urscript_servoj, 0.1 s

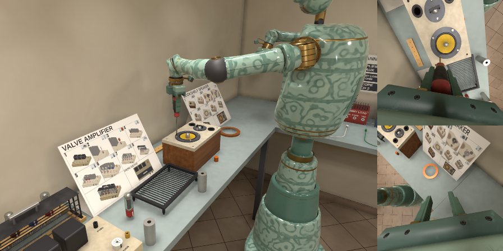R joints 53 86 -49 109 -100 85 -60, 405 -390 393, 24 38 -89, 83 -55 -1, 40. L joints 79 45 -83 74 114 -103 119, 534 332 298, 1 1 -100, -85 53 0, 29. Torso joints 498. Base. Camera -181 1318 735, 50 -77 -40, -84 -55 0
servoj([0.9197, 1.4995, -0.8543, 1.9086, -1.7539, 1.4763, -1.0545]) # right
rq_move(163) # right
servoj([1.3866, 0.7885, -1.4543, 1.2926, 1.9894, -1.8017, 2.0816]) # left
rq_move(189) # left
set_torso([0.498])
set_base([0.000, 0.000, 0.0000])

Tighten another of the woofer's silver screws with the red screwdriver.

servoj([1.3868, 0.7883, -1.4552, 1.2939, 1.9903, -1.8019, 2.0929]) # left
rq_move(254) # left
set_base([0.000, 0.000, 0.0001])
